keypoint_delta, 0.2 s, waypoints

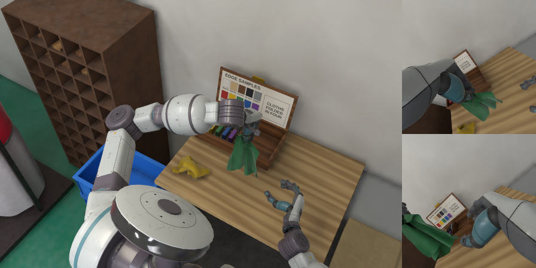R 289 1325 824, -53 25 81, 84 -1 55, 59, tips 21 18 153, 30 98 155, 6 98 154. L 175 1158 956, 0 100 0, -55 0 -84, 0, tips 18 -48 154, 31 -61 154, 6 -64 154. Base. Camera 1524, 0 77 64, 100 1 0

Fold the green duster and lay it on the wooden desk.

R496501507508500505488500493t500507500i500495500m500495500 L500500500t507464484i497522490m501509495 B500500500
